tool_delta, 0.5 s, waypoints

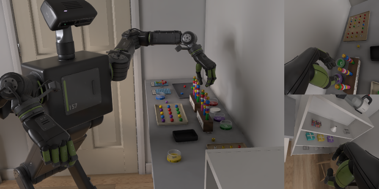R -218 420 675, 1 100 0, 82 -1 -57, 13, tips 17 27 106, 18 67 107, 7 44 74, -10 40 66, -21 39 60. L 274 454 1405, 0 100 1, -69 -1 72, 22, tips 15 -28 125, 23 -65 126, 6 -65 125, -10 -40 66, -21 -39 60. Base. Camera 660, -1 34 94, 100 4 0

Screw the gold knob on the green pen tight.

R500500500500500500501t500499500i500500500m500500500r500501500l500500500 L516483502500500430499t500500500i500500500m500499500r500500500l500500499 B500500500
